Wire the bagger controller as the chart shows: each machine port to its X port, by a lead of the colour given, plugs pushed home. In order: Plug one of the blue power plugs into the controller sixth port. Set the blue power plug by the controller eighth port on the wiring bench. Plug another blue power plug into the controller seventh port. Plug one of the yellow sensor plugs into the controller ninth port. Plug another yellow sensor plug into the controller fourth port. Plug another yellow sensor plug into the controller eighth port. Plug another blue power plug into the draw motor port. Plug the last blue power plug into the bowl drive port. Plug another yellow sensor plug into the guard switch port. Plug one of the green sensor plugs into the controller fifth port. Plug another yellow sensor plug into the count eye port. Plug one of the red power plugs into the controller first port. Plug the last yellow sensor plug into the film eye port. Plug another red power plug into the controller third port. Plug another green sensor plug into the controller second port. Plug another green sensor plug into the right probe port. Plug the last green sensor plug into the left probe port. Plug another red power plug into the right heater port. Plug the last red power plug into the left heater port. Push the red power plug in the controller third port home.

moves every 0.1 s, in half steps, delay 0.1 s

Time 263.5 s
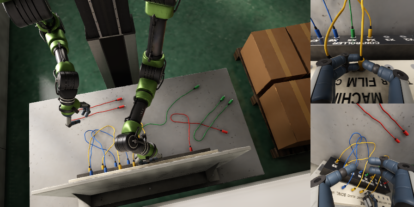C568 R411776339522596485556500583024t500479629i512520631m488521631e374733440 L489788291504598479599498510004t500509626i512488631m488487632e493741383

L501496504t500513503i500492500m500492499
L500496507t500511503i500492501
L499482516t500504501i500497500
L493466529m500499500
L483456550496496501500
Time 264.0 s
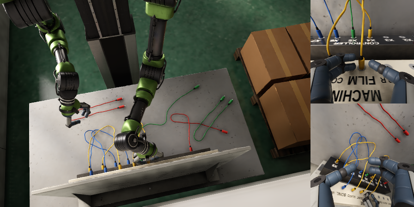C568 R411776338522596485556500583024t500479629i512520631m488521631e374733440 L489786292504598479599498511025t500522630i512479631m488480630e493741384

L472460572489492502500
L464480585480486509500
L460502590471480515500
L461518588470476520500
L463526581471472525500
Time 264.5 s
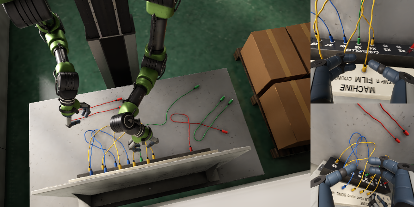C568 R411776338522596485556500583024t500479629i512520631m488521631e374733440 L483782307501595468598505519025t500521629i512480631m488480630e495745398

L466528574473472528500
L469526568477470530500
L470524562481470532500
L472522558484468533500
L474522554491466533500
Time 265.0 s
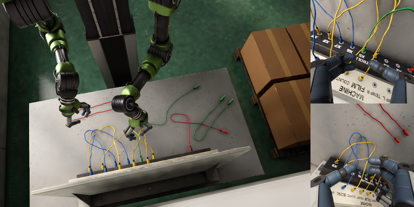C568 R411776338522596485556500583024t500479629i512520631m488521631e374733440 L475787321492587451589529536025t500521629i512480631m488480630e503747417

L477520552497464531500
L477518547500462529500
L477518545502460528500
L477518545505460528500
L479516544505460528500
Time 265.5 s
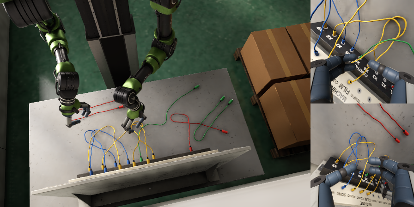C568 R411776339522596485556500583024t500479629i512520631m488521631e374733440 L470791331488583446568547556025t500521629i512480631m488480630e508747425

L479516544506460527500
L478516542508460526500
L478516542510460525500
L477516540511460524500
L478516539515460521500
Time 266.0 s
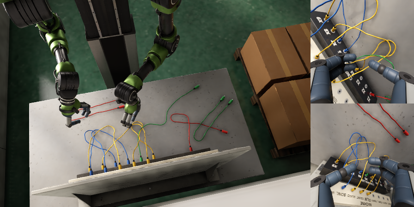C568 R411776339522596485556500583024t500479629i512520631m488521631e374733440 L466795340489584446539554575025t500521629i512480631m488480630e511746429

L479516541516460520500
L478516542516460520500
L476516543516458520500
L476516543518458519500
L477516545520460515500
